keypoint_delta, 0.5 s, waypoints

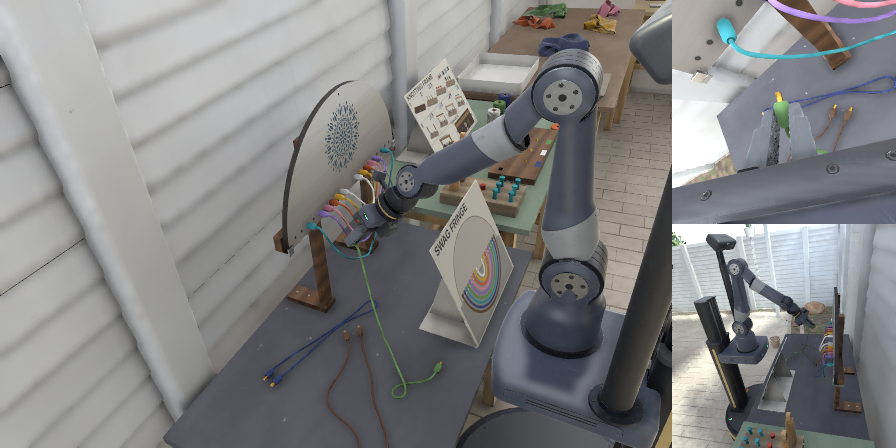R -34 722 958, -65 74 18, 64 39 66, 13. Base. Camera 1040, -6 57 82, 99 10 0

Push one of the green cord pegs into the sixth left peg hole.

R438460546543533509522512499 B500500500
